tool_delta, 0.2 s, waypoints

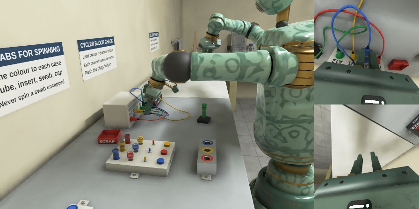R 264 174 1287, -18 91 37, -90 -1 -43, 25. L -59 342 926, -34 94 6, -23 -2 -97, 12. Base. Camera 397, -2 32 95, 100 5 0

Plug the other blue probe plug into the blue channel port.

R500500500 L493500511500499500488 B500500500
